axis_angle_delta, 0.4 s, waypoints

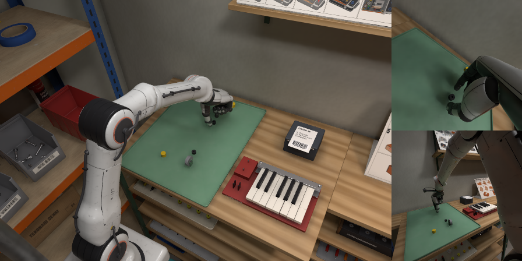R 732 -12 919, -2 0 -100, 100 -6 -2, 21, tips 21 37 177, 21 95 178, 9 62 106, -14 57 94, -30 55 85. Base. Camera -86 -450 1801, 58 38 -71, 47 -88 -9

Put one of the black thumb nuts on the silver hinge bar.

position: -0.1 -0.1 0.0; gripper: 2.1; thumb: 0.0 0.0 0.0; index: 0.0 0.1 0.0; middle: -0.1 0.0 0.0; ring: 0.0 0.0 0.0; little: 0.1 0.0 0.0
base: 0.0 0.0 0.0
